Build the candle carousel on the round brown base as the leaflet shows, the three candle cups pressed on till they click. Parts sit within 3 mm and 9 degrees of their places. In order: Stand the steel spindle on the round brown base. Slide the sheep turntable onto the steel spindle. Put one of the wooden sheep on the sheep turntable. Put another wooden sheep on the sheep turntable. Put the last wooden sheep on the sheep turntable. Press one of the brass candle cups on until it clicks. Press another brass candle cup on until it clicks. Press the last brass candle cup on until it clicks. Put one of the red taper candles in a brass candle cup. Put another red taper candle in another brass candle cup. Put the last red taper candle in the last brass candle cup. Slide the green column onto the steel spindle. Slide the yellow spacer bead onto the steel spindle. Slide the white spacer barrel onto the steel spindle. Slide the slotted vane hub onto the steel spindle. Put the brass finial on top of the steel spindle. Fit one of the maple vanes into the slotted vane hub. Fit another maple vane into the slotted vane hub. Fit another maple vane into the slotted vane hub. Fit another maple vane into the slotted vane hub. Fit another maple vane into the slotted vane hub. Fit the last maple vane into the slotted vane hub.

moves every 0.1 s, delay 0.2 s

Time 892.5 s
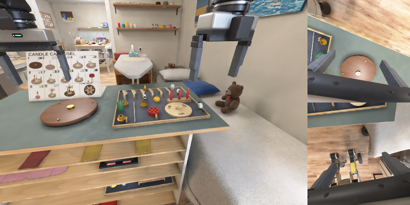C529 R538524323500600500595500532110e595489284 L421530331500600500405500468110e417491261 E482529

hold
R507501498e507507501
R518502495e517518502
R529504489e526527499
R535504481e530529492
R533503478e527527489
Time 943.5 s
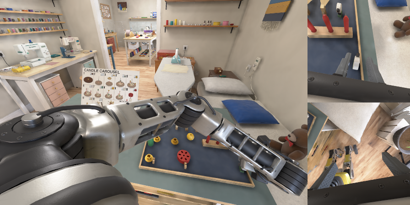C534 R603524208500600500565500424110e593503145 L596620319526575561592500460038e522552317 E550534

L499509500500500500488
L499517499500499500500
L499519499
L500514500
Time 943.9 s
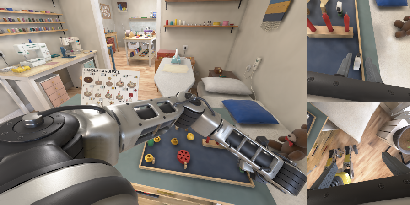C534 R603524208500600500565500424110e593503145 L595623319526575561592500461026e522554316 E550534

L500508500
hold
hold
L500500500500500500474
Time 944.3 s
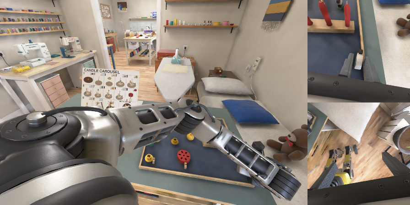C534 R603524208500600500565500424110e593503145 L595627319526575562592500461026e523556315 E550534

L500500500
hold
hold
hold
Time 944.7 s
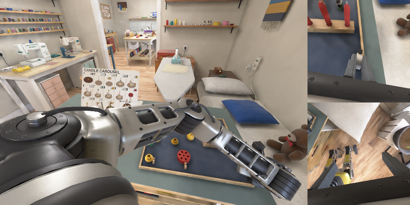C534 R603524208500600500565500424110e593503145 L595627319526575562592500461013e523556315 E550534

hold
L496487502500498500500
L489475505500496500500
L475476512500490500500
L462485518500485500500e484489521
L455491521500482500500e481493521
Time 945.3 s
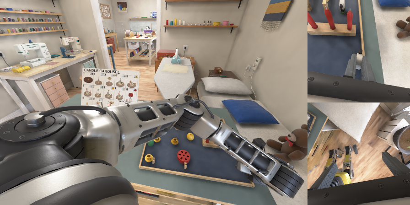C534 R603524208500600500565500424110e593503145 L592621321523575562594500465013e520552320 E550534

L453494522500482500500e478496521
L452497521500481500500e476498520
L452497521500481501500
L453497521500481501500
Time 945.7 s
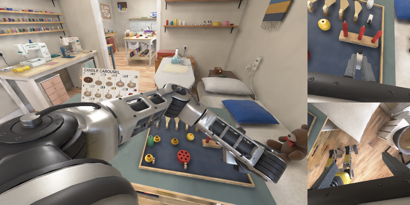C534 R603524208500600500565500424110e593503145 L573617329507575566599499490013e510550329 E550534

L453497521500481501500
L453497521500481501500
L453497520500482500500
L453496519501482500500
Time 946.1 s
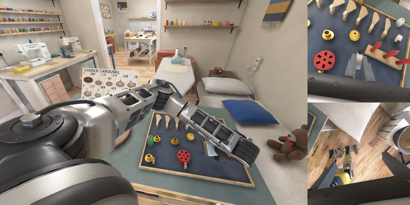C534 R603524208500600500565500424110e593503145 L552615338488575566598500518013e498550336 E550534

L453496519500482501500
L454497519500482501500e467495511
L454497519500481500500e468494509
L454496519500481500500
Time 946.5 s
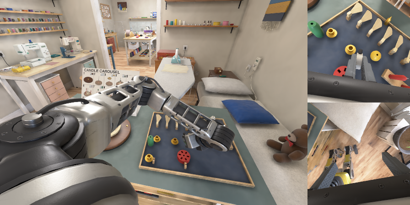C534 R603524208500600500565500424110e593503145 L532614346471575560590500543013e484549341 E550534

L454496519500482500500
L454496518500482500500
L454496518500482501500
L454497518500482501500
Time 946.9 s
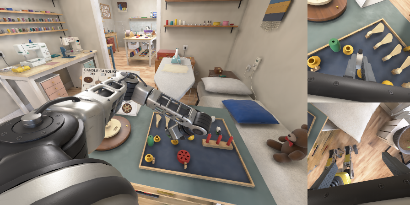C534 R603524208500600500565500424110e593503145 L512612354456575550575499566013e468547344 E550534

L455497518500482500500
L455496518500482500500
L455496518500482500500
L456496518500482500500
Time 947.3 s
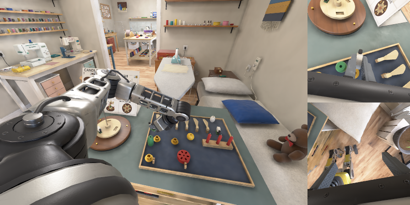C534 R603524208500600500565500424110e593503145 L495611360446575538557500582013e457545343 E550534

L456496518500482500500
L455496517500482500500
L455496517500482500500
L456497517500482500500
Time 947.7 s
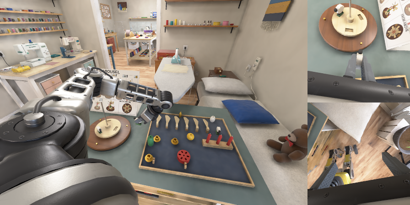C534 R603524208500600500565500424110e593503145 L473609369437575520530500595013e441542339 E550534

L457497517500482501500
L457496517500483501500
L457497517501483500500
L456503514501482500500
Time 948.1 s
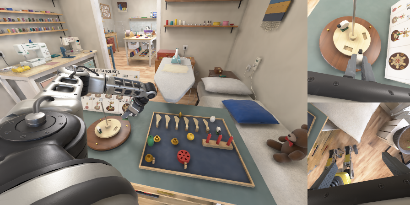C534 R603524208500600500565500424110e593503145 L454607376433575502503501600013e434541337 E550534

L458510510500484500500
L466516504500488500500
L476518499501492500500
L488512497
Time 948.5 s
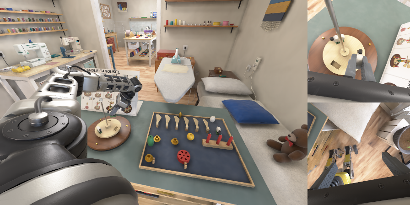C534 R603524208500600500565500424110e593503145 L435610381435575485478500598013e431541335 E550534

L496504499500499500500
hold
L501500500
hold
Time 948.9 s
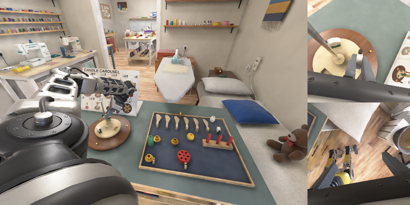C534 R603524208500600500565500424110e593503145 L430614380436575482473500596013e431541335 E550534

hold
L501500499
hold
hold
hold
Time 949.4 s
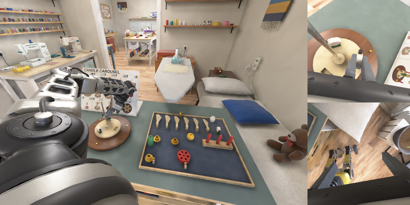C534 R603524208500600500565500424110e593503145 L431614380436575482473500596013e431542335 E550534

L500501500504500504500
L500502499508499508500e503498502
L501503498510499511500
L501503499512499512500
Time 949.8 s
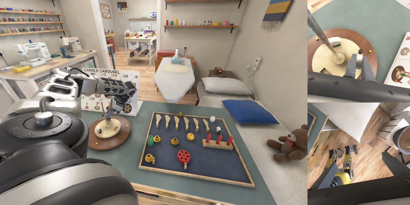C534 R603524208500600500565500424110e593503145 L431615380432572486473493596013e431541335 E550534

L500503498511499511500
L501503498508500509500
L500504499504500505500
L500504500
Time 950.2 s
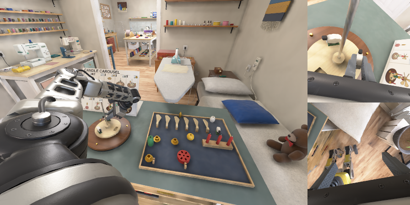C534 R603524208500600500565500424110e593503145 L431616379421561495475474593013e434543336 E550534

L502503501
L504501501
L503500500493499498500
L501500500486498495500
